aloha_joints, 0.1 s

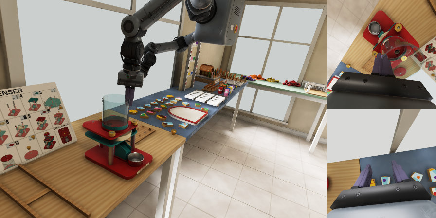R joints 53 -1 -86 74 -61 -67 -38, 486 95 198, 55 -3 -84, 1 -100 4, 57. L joints 60 120 -103 113 -48 0 21, 120 615 267, 1 -1 -100, 86 51 0, 4. Torso joints 766. Base. Camera -370 1253 550, 43 -83 -35, -86 -50 12
[1.053, 2.087, -1.804, 1.965, -0.838, -0.004, 0.373, 0.05, 0.924, -0.026, -1.499, 1.290, -1.059, -1.178, -0.666, 0.61, 0.766, 0.000, 0.000, 0.000]

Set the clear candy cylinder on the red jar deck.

[1.053, 2.090, -1.810, 1.969, -0.830, -0.008, 0.372, 0.00, 0.924, -0.026, -1.499, 1.289, -1.059, -1.178, -0.666, 0.61, 0.766, 0.000, 0.000, 0.000]
